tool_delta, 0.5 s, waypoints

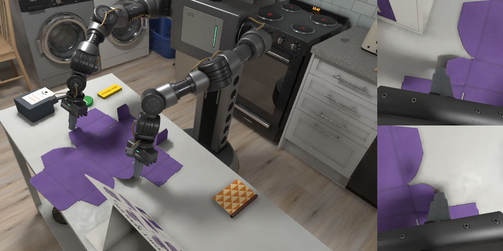R -417 874 976, -18 96 -21, -78 -1 62, 0. L -118 873 741, -17 96 -23, -79 0 62, 0. Camera 918, 5 65 76, 100 -8 0

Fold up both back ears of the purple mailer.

R492504530502500500501 L492495530498500500500
